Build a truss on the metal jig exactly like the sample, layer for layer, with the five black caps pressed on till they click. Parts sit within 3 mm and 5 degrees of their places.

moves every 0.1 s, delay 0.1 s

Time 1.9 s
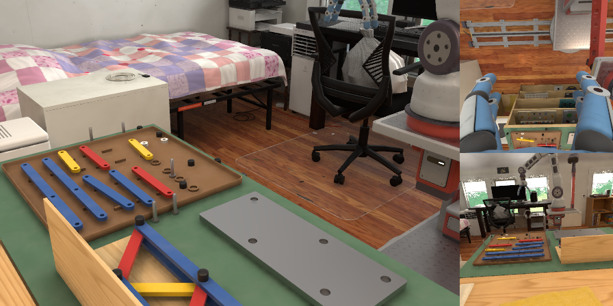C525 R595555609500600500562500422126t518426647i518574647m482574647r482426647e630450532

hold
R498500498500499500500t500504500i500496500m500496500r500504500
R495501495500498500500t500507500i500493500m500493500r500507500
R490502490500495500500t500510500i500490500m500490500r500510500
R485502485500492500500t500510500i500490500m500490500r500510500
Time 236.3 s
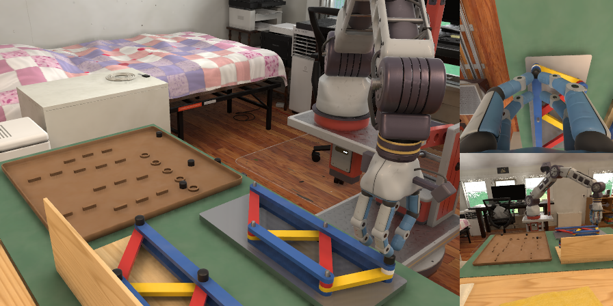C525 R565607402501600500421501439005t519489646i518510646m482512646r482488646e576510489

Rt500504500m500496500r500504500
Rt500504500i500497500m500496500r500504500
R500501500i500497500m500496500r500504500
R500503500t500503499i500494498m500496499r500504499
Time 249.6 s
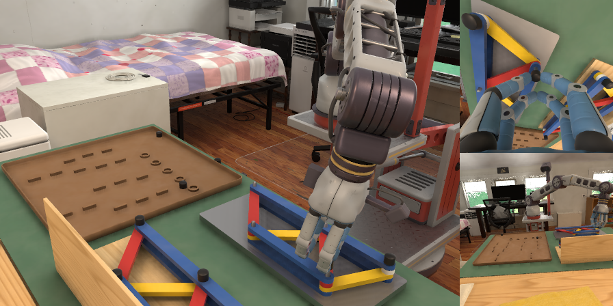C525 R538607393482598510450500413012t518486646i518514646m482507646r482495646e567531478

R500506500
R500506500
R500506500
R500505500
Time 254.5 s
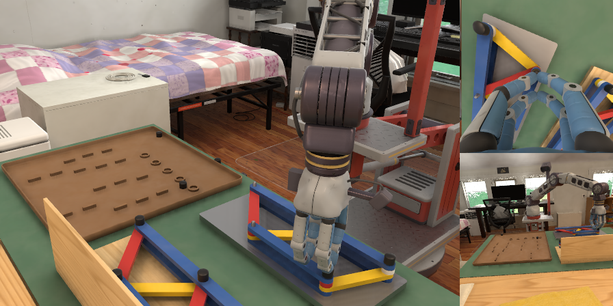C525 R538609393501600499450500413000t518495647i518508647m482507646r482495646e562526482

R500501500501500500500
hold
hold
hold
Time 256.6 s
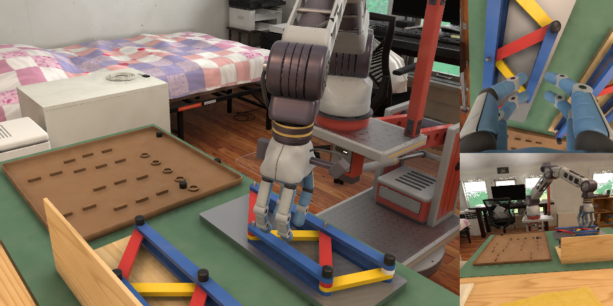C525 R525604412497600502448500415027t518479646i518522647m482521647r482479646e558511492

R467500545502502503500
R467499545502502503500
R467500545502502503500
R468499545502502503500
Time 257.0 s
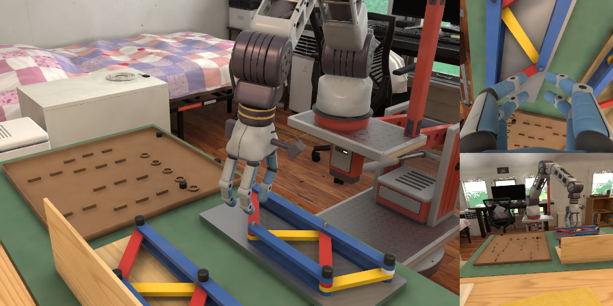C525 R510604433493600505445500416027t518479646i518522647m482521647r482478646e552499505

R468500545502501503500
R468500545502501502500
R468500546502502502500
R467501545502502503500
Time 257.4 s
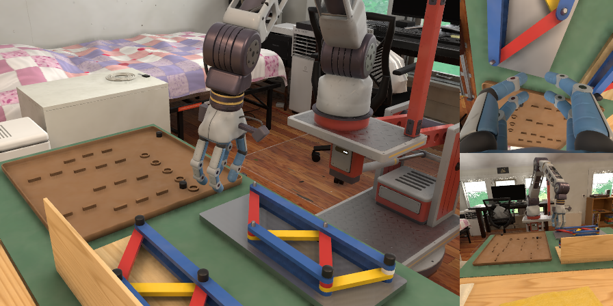C525 R498604450490599507444500417027t518479646i518522647m482521647r482478646e549495513

R468503545502502503500
R468505544502502503500
R470508542502502503500
R474512537502502502500
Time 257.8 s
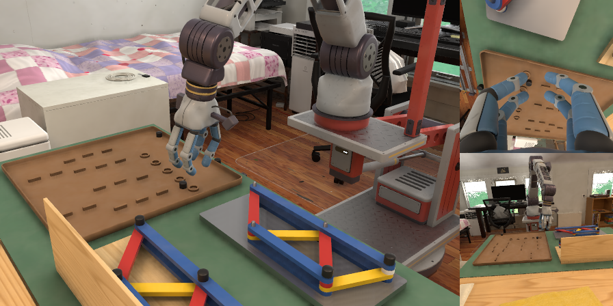C525 R484606469486599510441500419027t518479646i518522647m482521647r482478646e544491522

R479514530502501502500
R486518520
R492519511501501501500
R497516504
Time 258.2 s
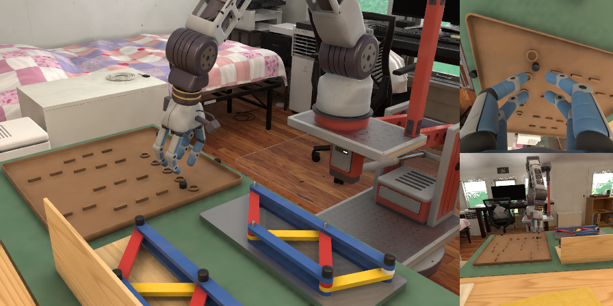C525 R476613481485598512440500420027t518479646i518522647m482521647r482478646e538493525

R499510501
R500505500500500501500
hold
hold
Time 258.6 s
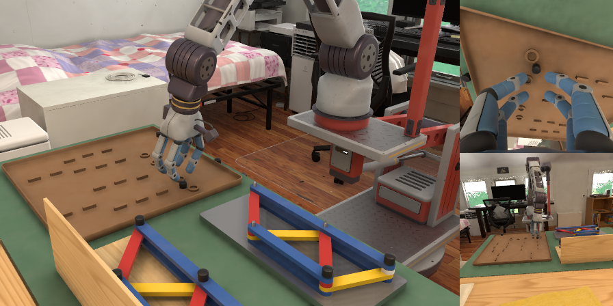C525 R476616481484598512440500420027t518479646i518522647m482521647r482478646e537494524

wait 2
R500503499
R500508499
R500512500
R501512500
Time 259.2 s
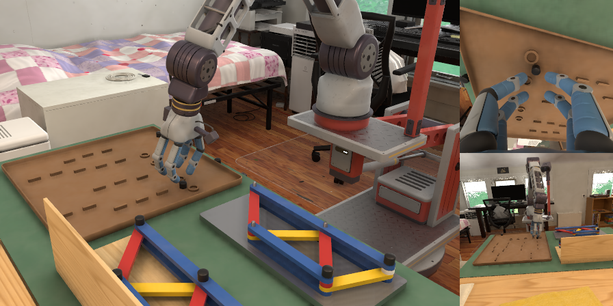C525 R476617481484598512440500420027t518479646i518522647m482521647r482478646e537494523

R500510500
R500507500
hold
hold
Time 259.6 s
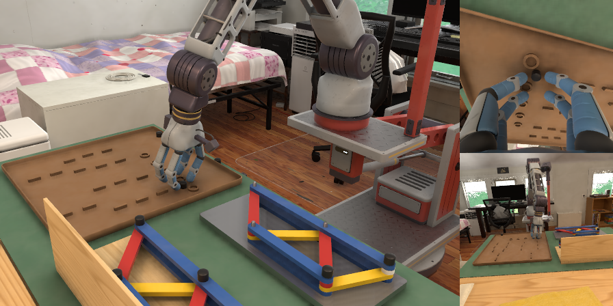C525 R476622481484598512440500420027t518479646i518522647m482521647r482478646e535496522

hold
Rt500503500i500496499m500497500r500503500
Rt500504500i500494499m500495500r500504500
Rt500504500i500494500m500495500r500504500
Rt500504500i500496500m500495500r500504500
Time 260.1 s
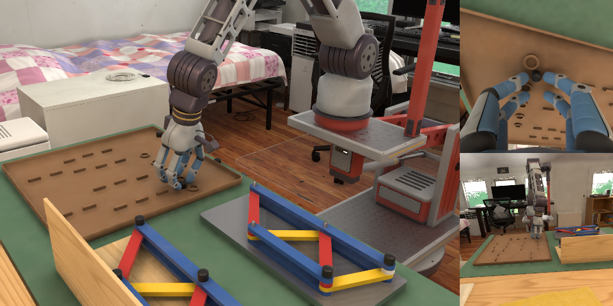C525 R476622481484598512440500420020t518482646i518518646m482518647r482481646e535496522

Rt500504500i500496500m500495500r500504500
Rt500504500i500495500m500495500r500504500
Rt500499500i500499500m500495500r500504500
Rt500499500m500495500r500504500
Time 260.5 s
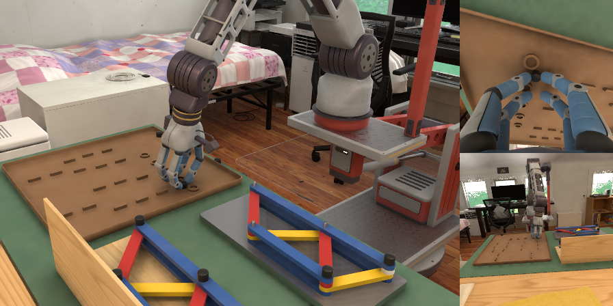C525 R476622481484598512440500420014t518485647i518515647m482513647r482485646e535496522

Ri500500499m500495500r500504500
Rm500495500r500504500
Rm500495500r500504500
Rr500504500
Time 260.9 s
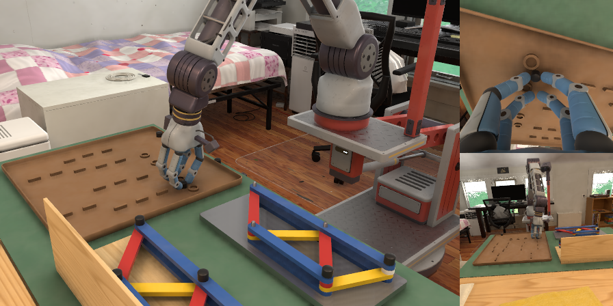C525 R476622481484598512440500420016t518483647i518515646m482507647r482490646e535496522

Rr500505500
Rt500501500m500498499r500501500
Rt500505498i500494498m500493496r500506497
Rt500507498i500491497m500490495r500508496
hold
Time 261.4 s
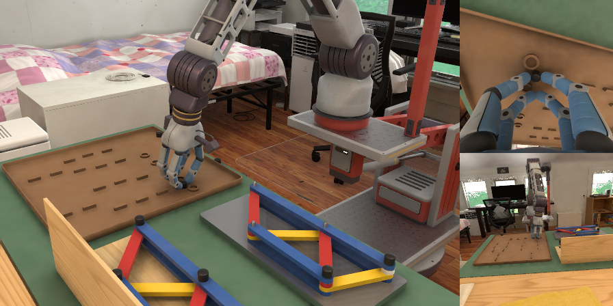C525 R476622481484598512440500420015t518484646i518515646m482505647r482492647e535496522

hold
R500496500t500507497i500490496m500489495r500510495
R500491500i500489496m500488495r500511495
R500484499
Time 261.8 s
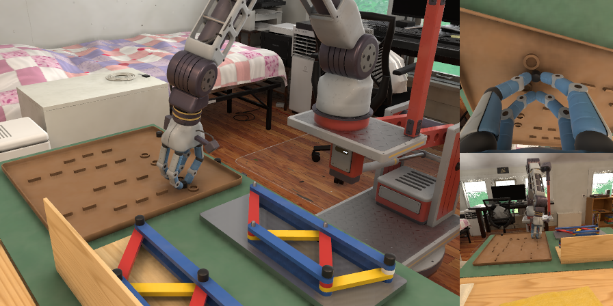C525 R476621481484598512440500420013t518485646i518514646m482504646r482493646e535496522

R502478498i500488496
R506471495
R512468491
R520468484
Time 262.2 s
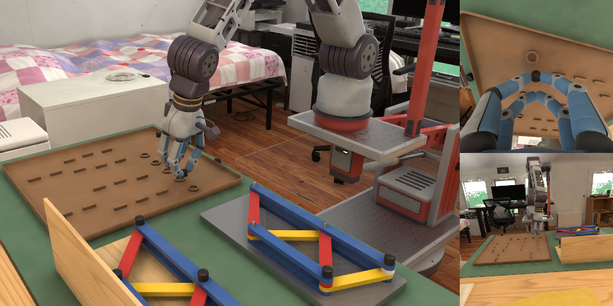C525 R478611480484598512440500420012t518485646i518513646m482504646r482493646e541491525

R528473477
R535479472
R539485469
R542491467
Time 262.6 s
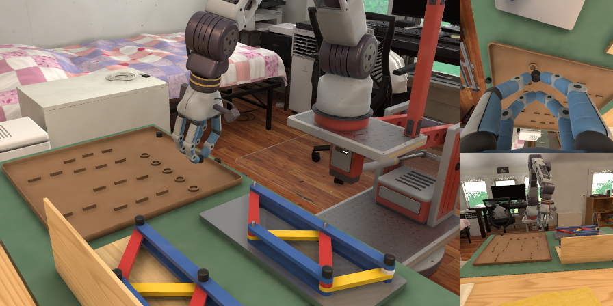C525 R488601471484598512440500420012t518485646i518513646m482504646r482493646e548487525

R542495467
R542498467
R542500467
R542500466
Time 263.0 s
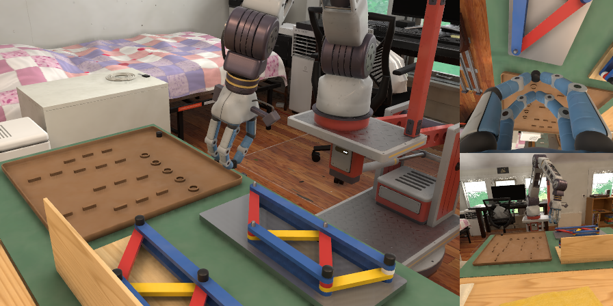C525 R506598457484598513440500420012t518485646i518513646m482504646r482493646e556487519

R542501467
R542501467
R542502467
R541504468
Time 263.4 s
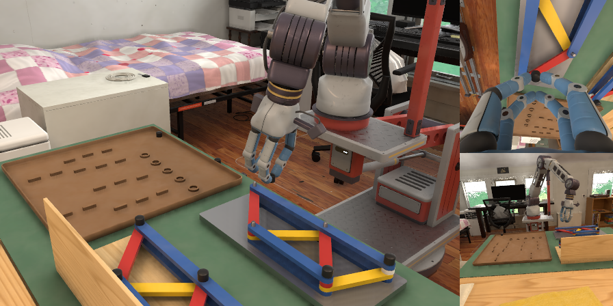C525 R524598443484598513440500420012t518485646i518513646m482504646r482493646e563490511

R538505470
R532507475
R526509480
R518512486
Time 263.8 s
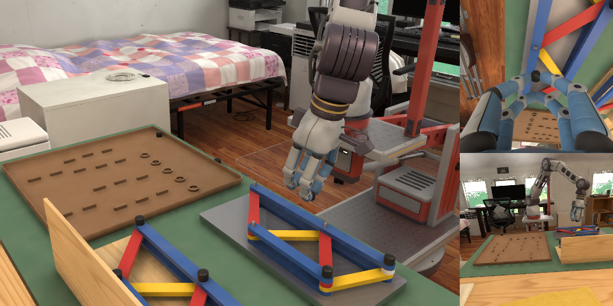C525 R539600430484598513440500420012t518485646i518513646m482504646r482493646e570495503

R511514491
R504513496
R501509499
hold
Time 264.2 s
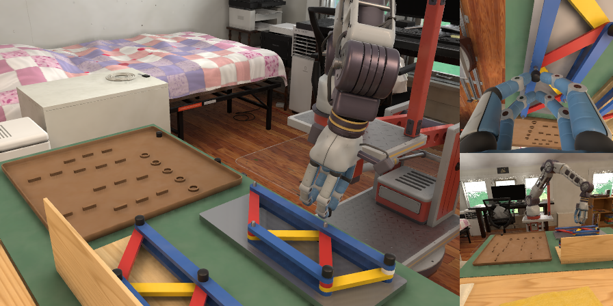C525 R545606426484598513440500420012t518485646i518513646m482504646r482493646e571499499

hold
hold
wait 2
R501501500
R501502500
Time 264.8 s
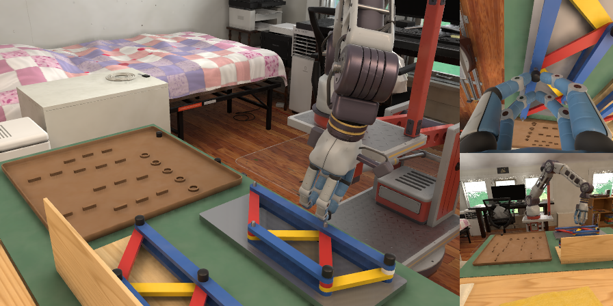C525 R544607426484598513440500420012t518485646i518513646m482504646r482493646e571499499

R501504500
R500505500
R500506500
R500506500
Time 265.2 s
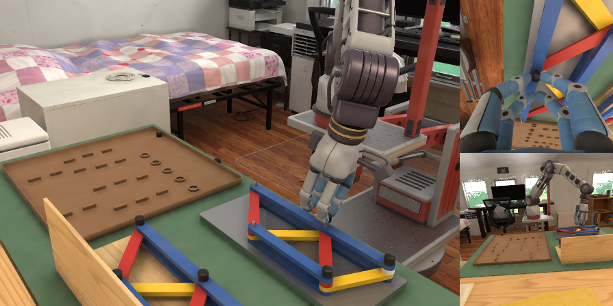C525 R545608426484598513440500420012t518485646i518513646m482504646r482493646e571500498

R500506500
R500506500
R500505500
R500500500
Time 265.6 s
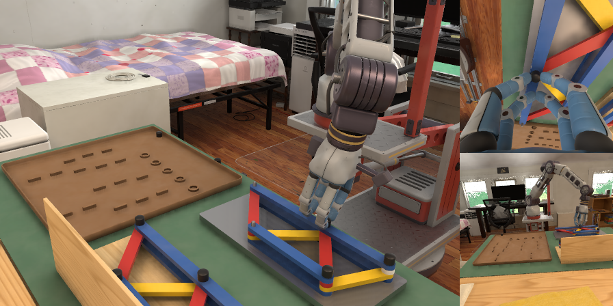C525 R545611426484598513440500420012t518486646i518513646m482504646r482493646e571501497

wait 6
Rt500503499i500495498m500494498r500505498
R500500500t500499500i500500501m500500501r500500501
Ri500501500m500501500r500499500
hold
R500500500t500499500i500501499m500501499r500499499
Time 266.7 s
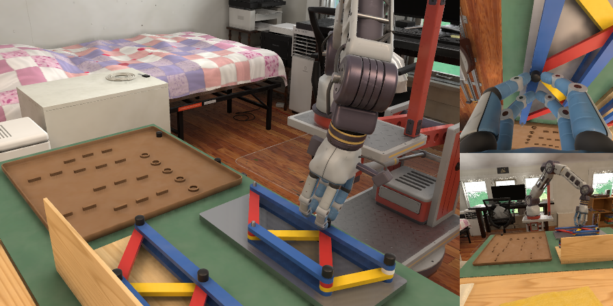C525 R545610426484598513440500420015t518484646i518515647m482506647r482491647e571501497

Rt500498500i500502500m500501500
Rt500495500i500505500m500505500r500495500
Rm500508500r500492500
Rt500498500i500502500m500511500r500492500
Rt500501500m500509500
